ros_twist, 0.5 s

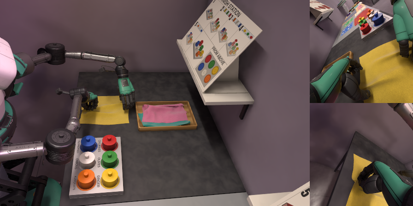R 387 293 794, 0 3 -100, 24 97 3, 0, tips 15 49 120, 21 56 125, 4 53 124, -13 51 122, -28 54 110. L 575 318 814, 1 -1 -100, -26 97 -1, 66, tips 15 -6 124, 21 -87 126, 4 -87 125, -13 -88 122, -27 -88 110. Base. Camera 544 -732 1694, 15 76 -64, 99 -11 10

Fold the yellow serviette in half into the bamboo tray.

right_twist: {linear: {x: 0.000, y: 0.000, z: 0.000}, angular: {x: 0.00, y: 0.00, z: 0.00}}
right_gripper: {position: 0.000}
right_thumb: {thumb_x: 0.000, thumb_y: 0.000, thumb_z: 0.000}
right_index: {index_x: 0.000, index_y: 0.000, index_z: 0.000}
right_middle: {middle_x: 0.000, middle_y: 0.000, middle_z: 0.000}
right_ring: {ring_x: 0.000, ring_y: 0.000, ring_z: 0.000}
right_little: {little_x: 0.000, little_y: 0.000, little_z: 0.000}
left_twist: {linear: {x: -0.002, y: 0.004, z: -0.039}, angular: {x: 0.00, y: 0.00, z: 0.00}}
left_gripper: {position: 0.066}
left_thumb: {thumb_x: 0.000, thumb_y: 0.000, thumb_z: 0.000}
left_index: {index_x: 0.000, index_y: 0.000, index_z: 0.000}
left_middle: {middle_x: 0.000, middle_y: 0.000, middle_z: 0.000}
left_ring: {ring_x: 0.000, ring_y: 0.000, ring_z: 0.000}
left_little: {little_x: 0.000, little_y: 0.000, little_z: 0.000}
cmd_vel: {linear: {x: 0.000, y: 0.000}, angular: {z: 0.000}}
